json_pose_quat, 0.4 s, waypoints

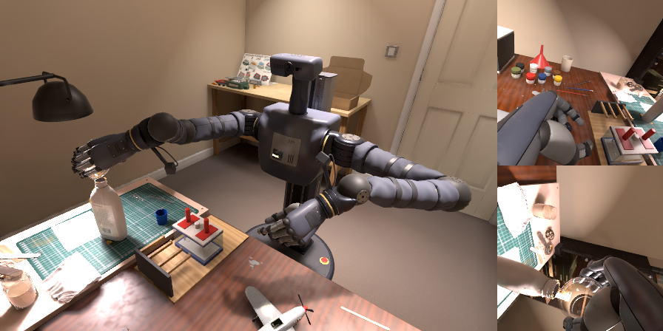R 728 -233 243, 8 -85 -53, 100 9 0, 56, tips 15 10 124, 21 81 125, 4 82 125, -12 79 121, -28 79 109. L 554 200 164, 14 -81 -58, -99 -17 -1, 14, tips 15 -26 124, 15 -67 126, 6 -44 74, -10 -40 66, -22 -39 59. Base. Camera 995 459 593, -72 -52 -47, -60 80 4
{"right": {"position": [0.728, -0.233, 0.243], "rotation": [0.360, 0.588, 0.647, -0.326], "gripper": 0.056, "thumb": [0.015, 0.010, 0.124], "index": [0.021, 0.081, 0.125], "middle": [0.004, 0.082, 0.125], "ring": [-0.012, 0.079, 0.121], "little": [-0.028, 0.079, 0.109]}, "left": {"position": [0.554, 0.200, 0.164], "rotation": [0.295, 0.676, -0.575, 0.354], "gripper": 0.014, "thumb": [0.015, -0.026, 0.124], "index": [0.015, -0.067, 0.126], "middle": [0.006, -0.044, 0.074], "ring": [-0.010, -0.040, 0.066], "little": [-0.022, -0.039, 0.059]}, "base": [0.000, 0.000, 0.000]}

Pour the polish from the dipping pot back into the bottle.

{"right": {"position": [0.727, -0.243, 0.244], "rotation": [0.264, 0.658, 0.658, -0.254], "gripper": 0.042, "thumb": [0.015, 0.015, 0.124], "index": [0.021, 0.078, 0.125], "middle": [0.004, 0.081, 0.125], "ring": [-0.012, 0.078, 0.121], "little": [-0.027, 0.079, 0.109]}, "left": {"thumb": [0.015, -0.025, 0.125], "index": [0.015, -0.067, 0.125], "ring": [-0.010, -0.041, 0.066], "little": [-0.021, -0.039, 0.059]}}
